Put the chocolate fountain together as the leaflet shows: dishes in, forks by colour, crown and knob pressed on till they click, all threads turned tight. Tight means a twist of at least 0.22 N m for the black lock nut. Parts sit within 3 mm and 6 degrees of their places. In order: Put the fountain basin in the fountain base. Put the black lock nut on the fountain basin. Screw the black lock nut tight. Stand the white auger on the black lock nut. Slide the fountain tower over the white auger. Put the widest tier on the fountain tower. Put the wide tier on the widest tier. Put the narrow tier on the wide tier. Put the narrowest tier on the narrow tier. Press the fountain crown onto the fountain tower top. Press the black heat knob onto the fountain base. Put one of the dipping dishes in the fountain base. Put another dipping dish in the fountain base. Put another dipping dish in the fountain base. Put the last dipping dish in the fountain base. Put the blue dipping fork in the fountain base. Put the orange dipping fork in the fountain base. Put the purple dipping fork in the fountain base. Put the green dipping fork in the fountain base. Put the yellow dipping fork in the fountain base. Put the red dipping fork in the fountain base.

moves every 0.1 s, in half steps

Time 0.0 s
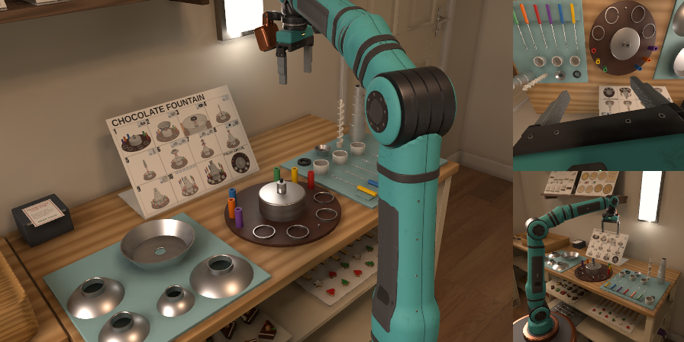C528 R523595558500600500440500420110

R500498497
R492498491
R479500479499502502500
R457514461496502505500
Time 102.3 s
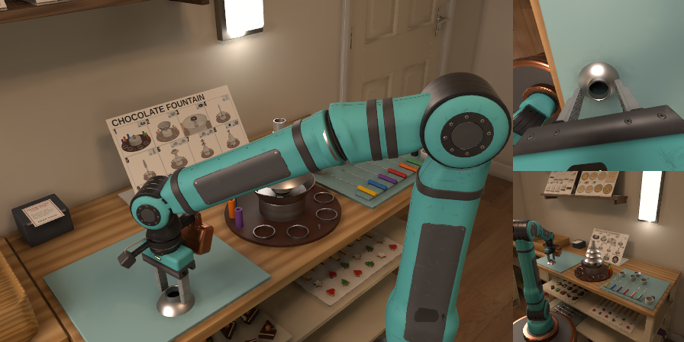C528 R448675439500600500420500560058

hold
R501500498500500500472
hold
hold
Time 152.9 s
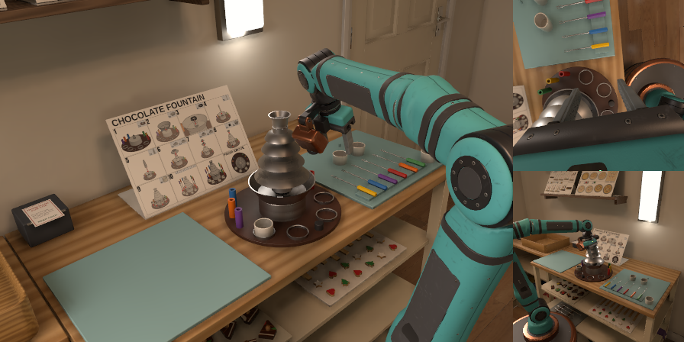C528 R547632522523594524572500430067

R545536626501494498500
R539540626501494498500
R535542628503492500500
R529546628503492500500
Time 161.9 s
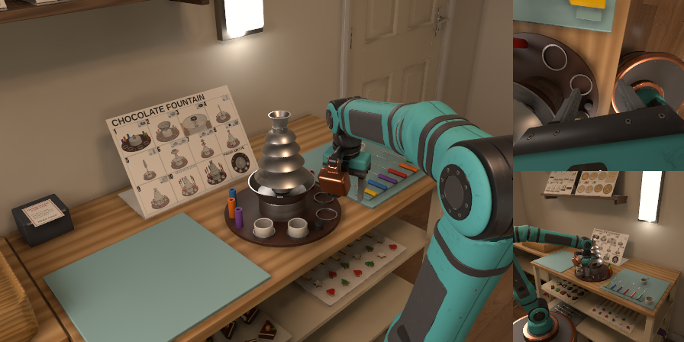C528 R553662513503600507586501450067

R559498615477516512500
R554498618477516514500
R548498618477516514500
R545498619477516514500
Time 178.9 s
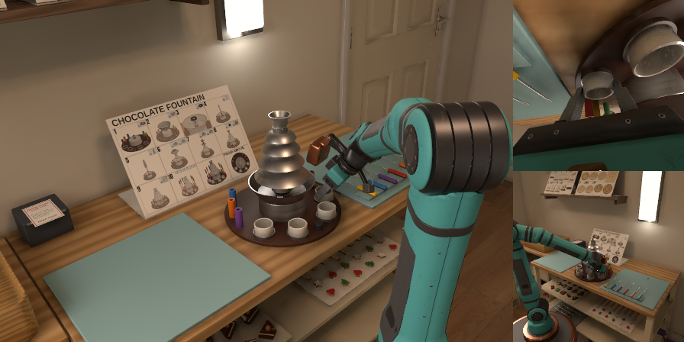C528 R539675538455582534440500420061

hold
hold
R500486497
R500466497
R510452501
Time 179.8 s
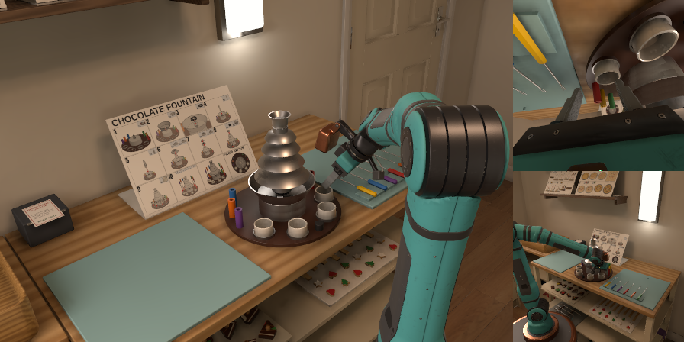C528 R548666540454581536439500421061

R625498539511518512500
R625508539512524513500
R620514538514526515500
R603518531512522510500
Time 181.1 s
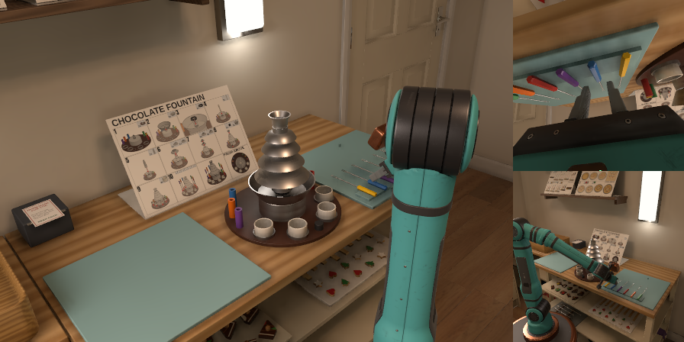C528 R580670551454571554424500435031

R500508497
R500520497
R500526497
R500526497
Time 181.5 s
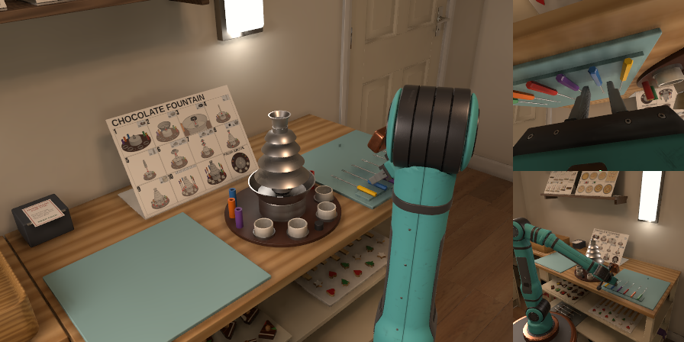C528 R580673551454571554424500435031

R500518497
R501512498
hold
hold
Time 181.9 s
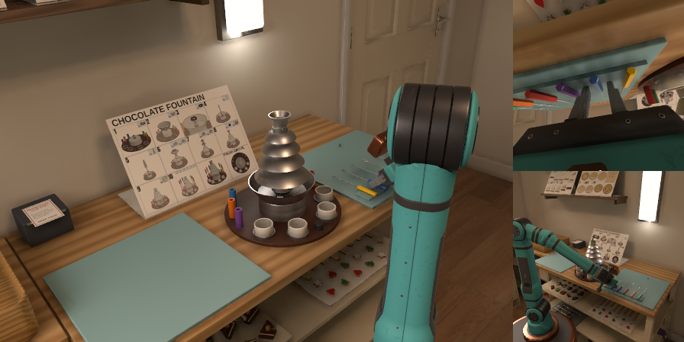C528 R580676551454571554424500435031

hold
R500498497500500500476
hold
hold
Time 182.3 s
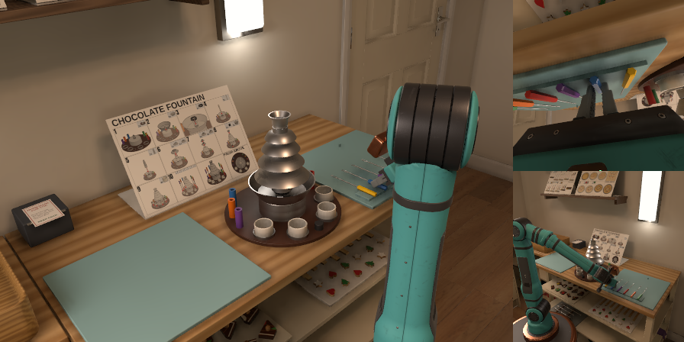C528 R580677551454571554424500435013

hold
R500486497
R500464497498498499500
R498436487495494496500
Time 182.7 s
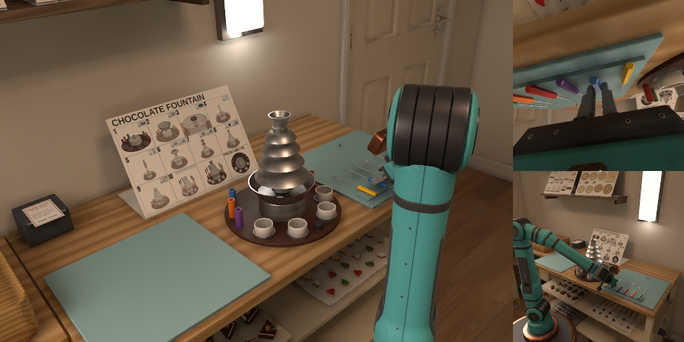C528 R580673551454571553425500434013

R492412469489490491500
R485398447486484485500
R478396428482480481500
R470402416480476480500
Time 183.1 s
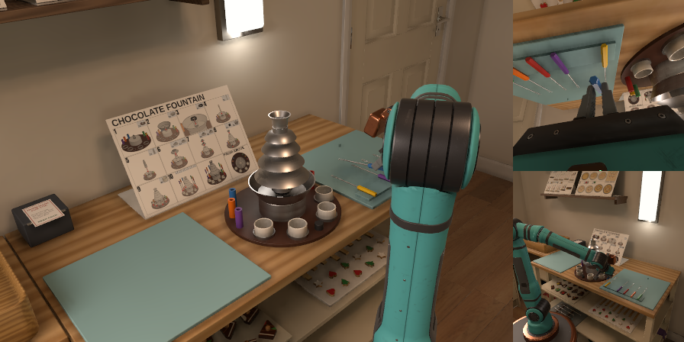C528 R577656542456579542431501427013

R464408408479474479500
R458414405478474476500
R452420406478472473500
R447426409480472472500
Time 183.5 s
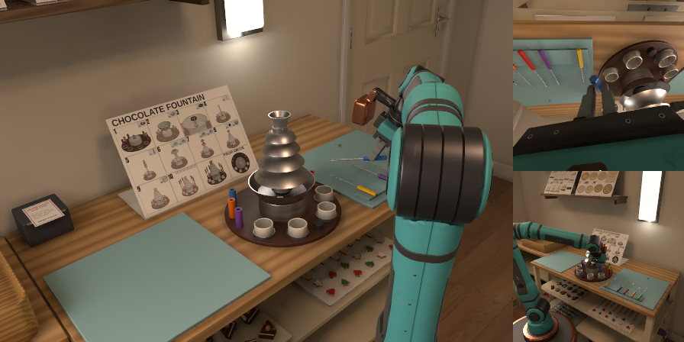C528 R569641525464590525444501417012

R441430412481470470500
R436436418482470469500
R432440425482470469500
R427448434484472470500
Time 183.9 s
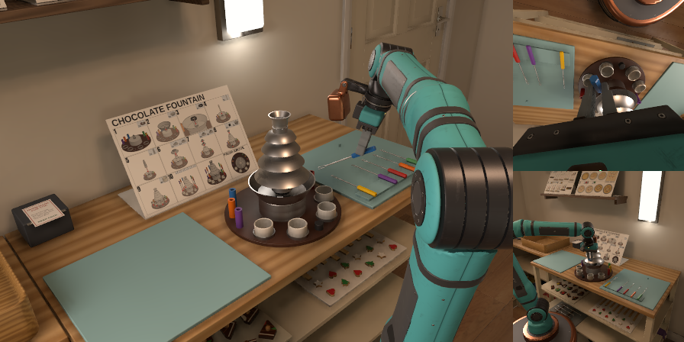C528 R558630511480598510460501408012

R425452443486472470500
R421458453488474471500
R421464463491474471500
R419470472491474471500
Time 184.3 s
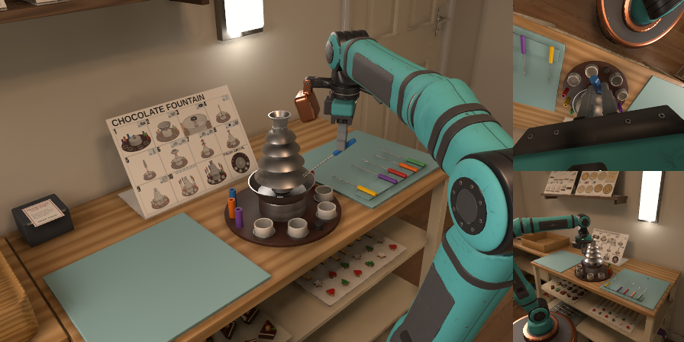C528 R544622503499600502475501403012

R414474481491474471500
R409478490492474469500
R402482500495472469500
R397488509496472468500
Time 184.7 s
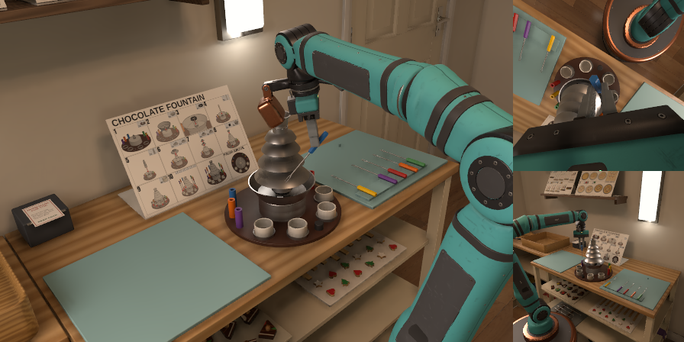C528 R528618502519598499492501400012

R394494519496472468500
R393500529498472466500
R392504539500470466500
R393508547502470464500
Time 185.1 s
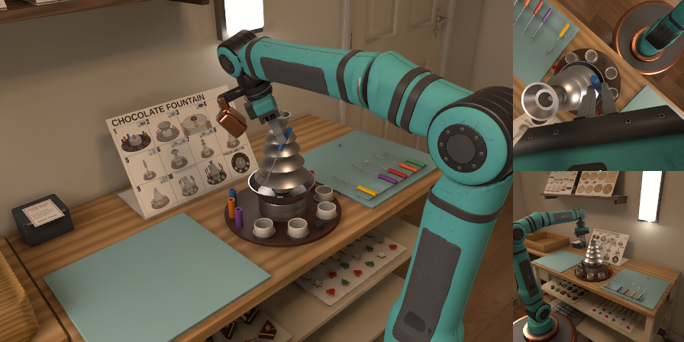C528 R509618508539592504510500400012

R396512556503472466500
R397518564505474467500
R400524570508474470500
R402530574509474471500
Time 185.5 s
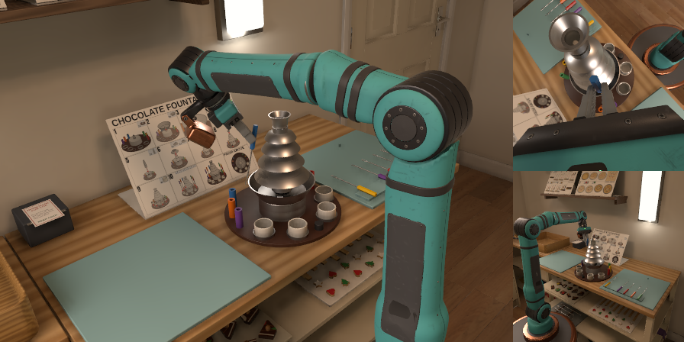C528 R490622519556582515526500403012

R410534573509476474500
R420538571510480477500
R440538557507484482500
R460534540506488487500
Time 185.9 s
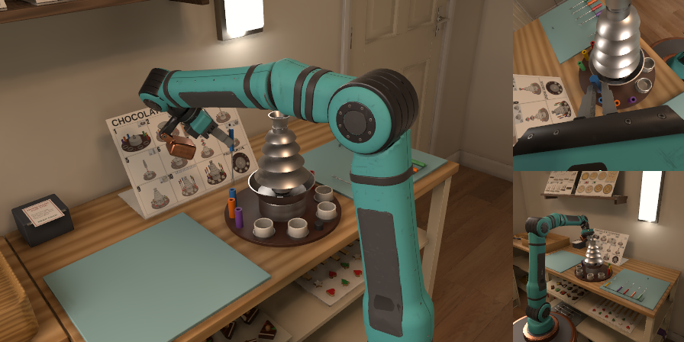C528 R476629532564572525537500407012

R482522521
R493510508
hold
hold
R501506498498500499500
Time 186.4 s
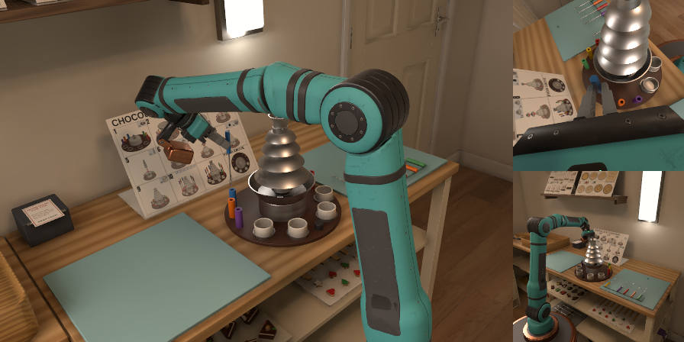C528 R474631533565571528539500408012

R501514498
R500520500498500496500
R500524500
R499534502498500499500
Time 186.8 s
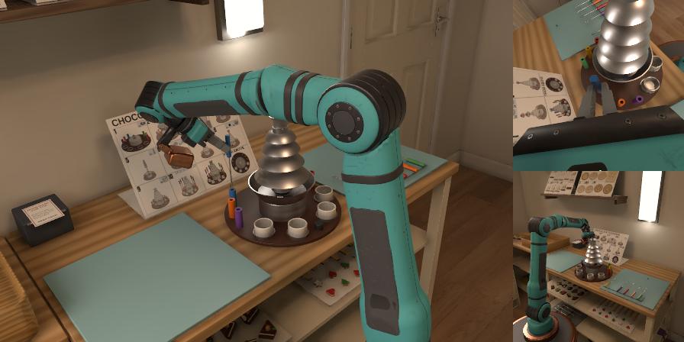C528 R474634534566570527539499408012

R500546503496500499500
R499552504
R499550504496500499500
R499538504496500499500
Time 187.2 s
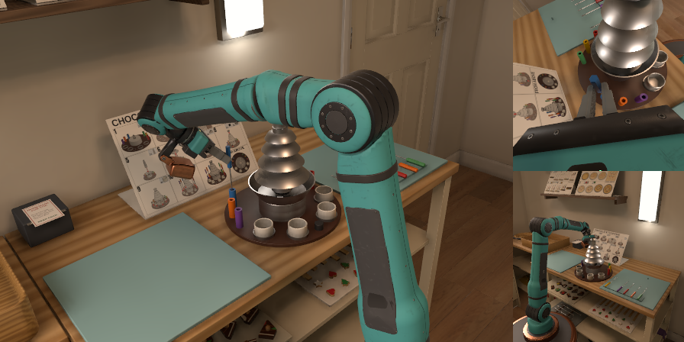C528 R474643534567570526539496408012

R499528502
R500514500
hold
hold
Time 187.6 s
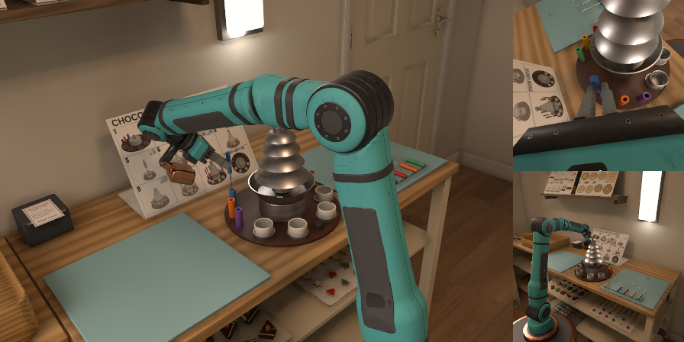C528 R474648535567570524539495408012

R501500498500500500513
hold
hold
hold
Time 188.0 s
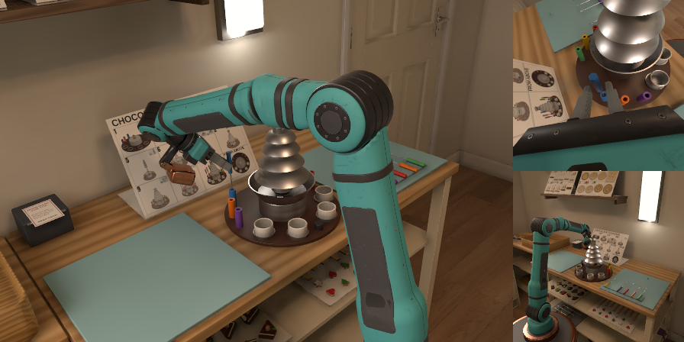C528 R473648535568569524539494408025

R500494497
R487482494
R474464488
R471444485499502504500
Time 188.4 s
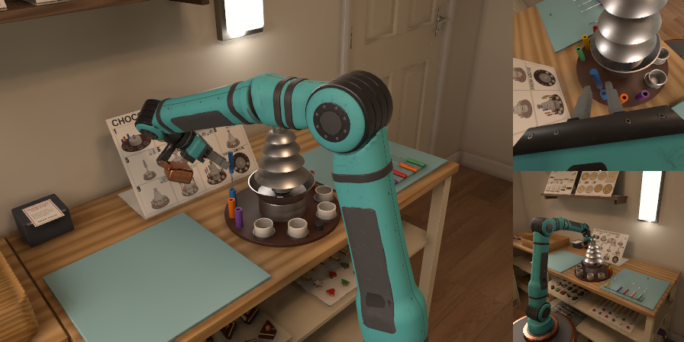C528 R471645534567570524539495408025

R478426486496506507500
R499404489495510512500
R519388490494514516506
R545382488493518520500
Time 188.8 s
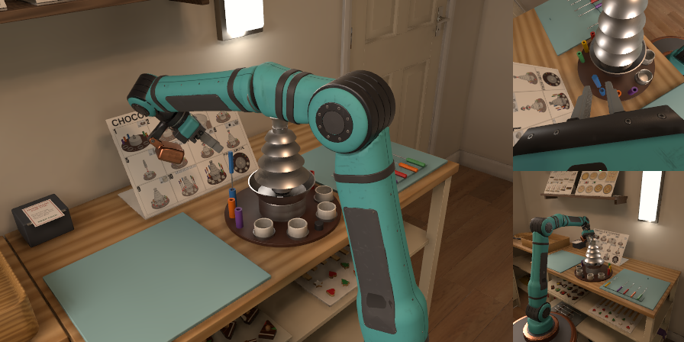C528 R469633532565573520536494407026

R563388491493520523500
R580400493493522526500
R596412496493524526500
R609430499494524529500
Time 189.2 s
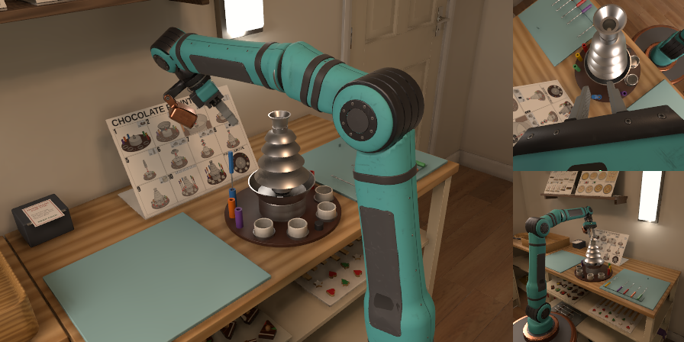C528 R480613531555583509524495403031

R616446503494524529500
R621462507497526531500
R624474509498526530500
R626490514499528531500
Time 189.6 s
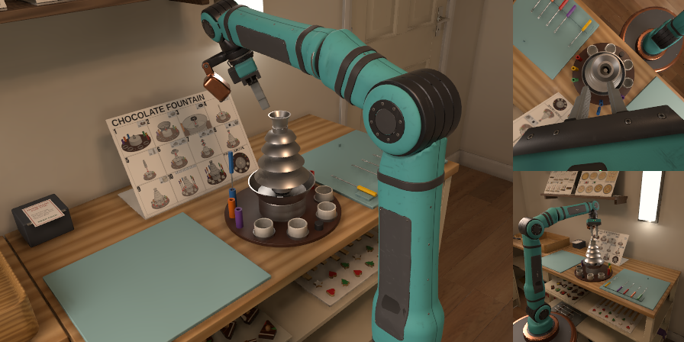C528 R504604532536593498508495400031

R625500518501528533500
R624512522502528534500
R621520525504528535500
R618530528507528535500
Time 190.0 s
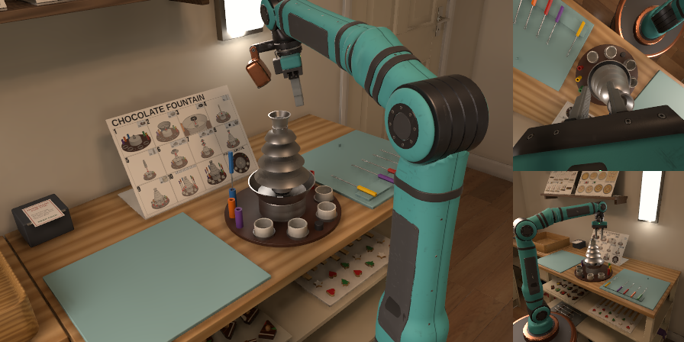C528 R526606536514599494491495400031

R617538530508530533500
R614544533511530533500
R612550536511530533500
R608556538514530533500
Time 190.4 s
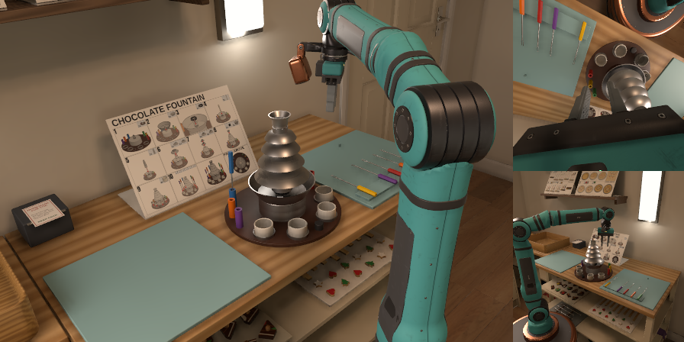C528 R547614543492600498474496404031

R606560539515530532500
R604564542516528530500
R602566544516528530500
R601572545518528529500
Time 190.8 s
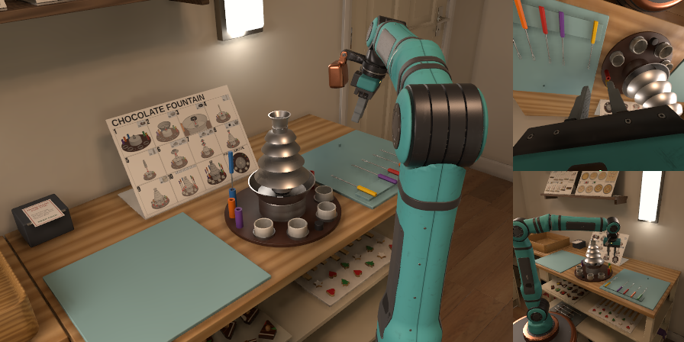C528 R566625550472596510457497410031

R598574545517528526500
R594578547519528524500
R593582549520528523500
R590584549520526523500
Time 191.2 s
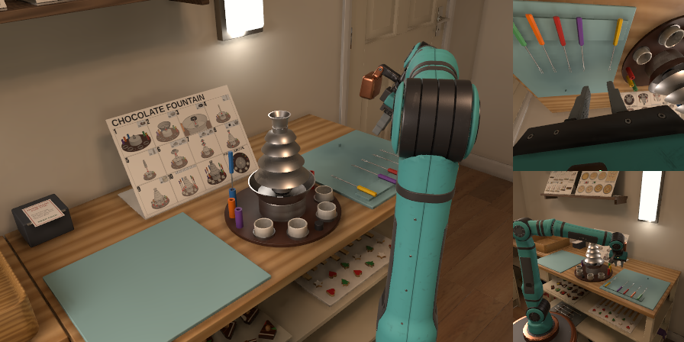C528 R583639559460588526443498418031

R587586549520524520500
R584590549518522519500
R582592549518522516500
R576592547517520514500
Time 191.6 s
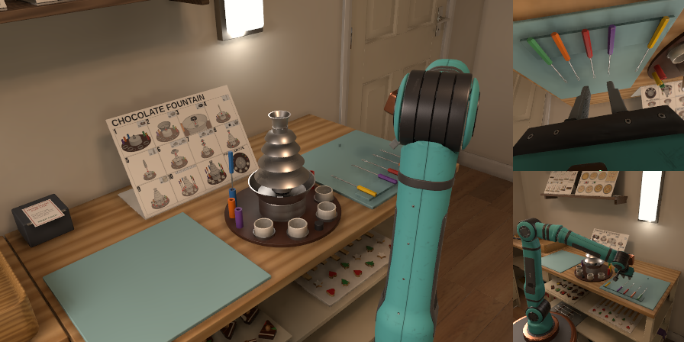C528 R597653567454580540433499426031

R567588545515518513500
R552574535513514509500
R534556524509510505500
R516530512
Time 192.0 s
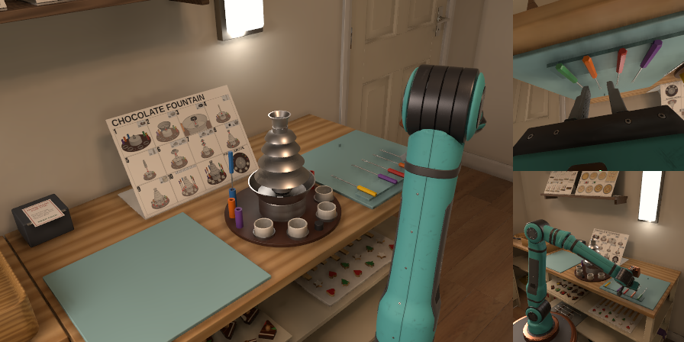C528 R609669575453571552425499434031

hold
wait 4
R500498497
hold
hold
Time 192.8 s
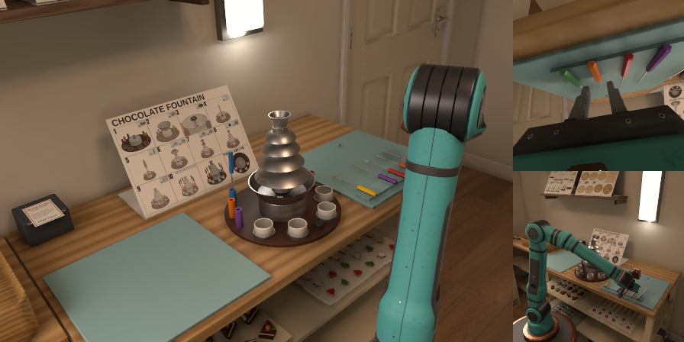C528 R610670576454571553425500434031

R500508497502500501500
R500520497
R500526497
R500524497
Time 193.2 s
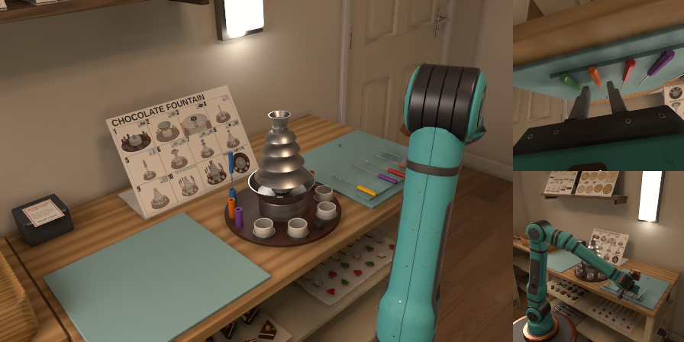C528 R610673576454571553424500434031

R500516497500502500500
R500510497
hold
hold
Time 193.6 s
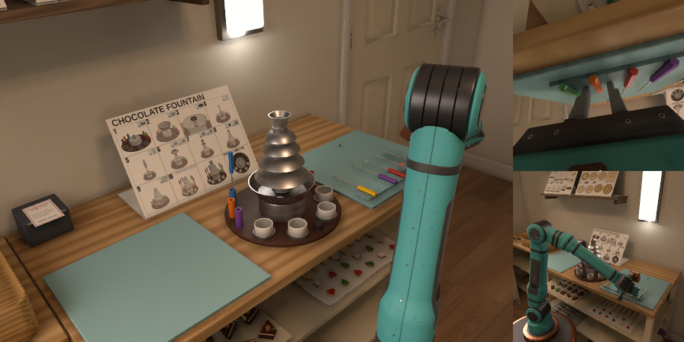C528 R610676576454571554424500435031

R501498498
R501498498500500500475
hold
hold
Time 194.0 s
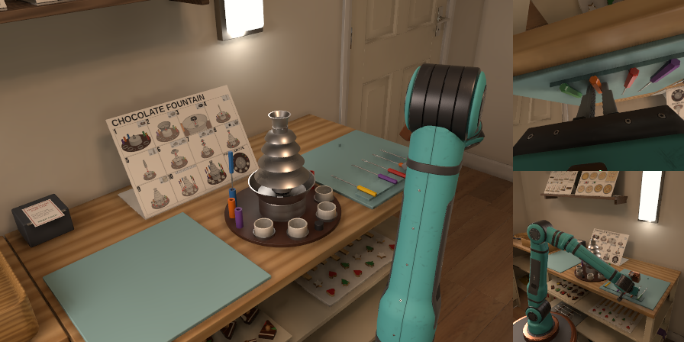C528 R610677576454571554424500435013

hold
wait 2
R500488497
R500470497
R495452485498498499500
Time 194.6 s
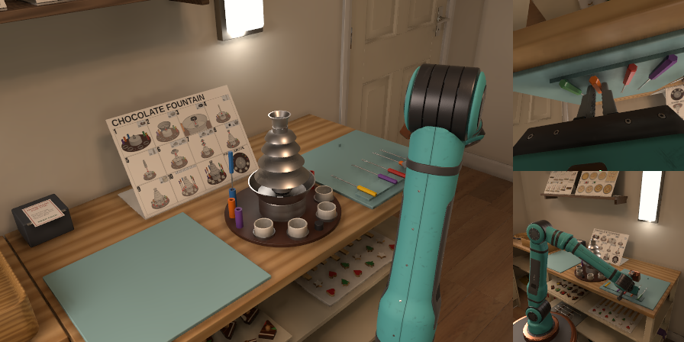C528 R610674576454571553424500435012

R485442463495494496500
R473436437491490492500
R460430415488488487500
R451426404483486483500
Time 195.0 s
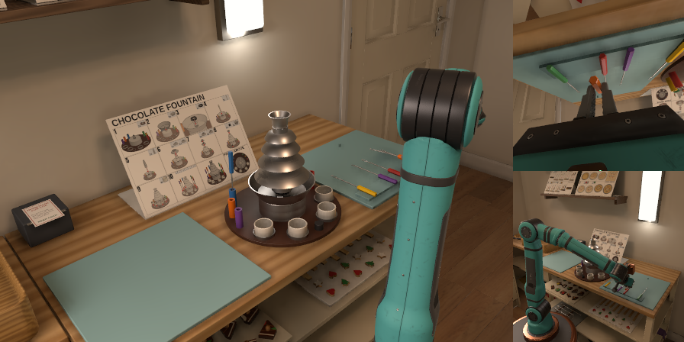C528 R606664567455575548427500432012

R445426399482484481500
R442428399480482480500
R437432398479480479500
R435432398478480476500
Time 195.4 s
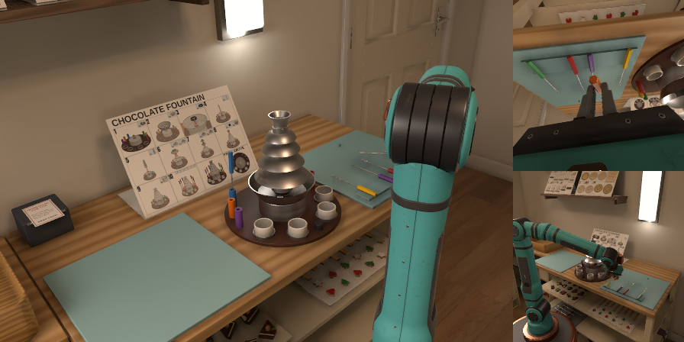C528 R594650547462587533436501423012

R430434400478478476500
R428436403480478475500
R422438406480478472500
R418438408481478470500
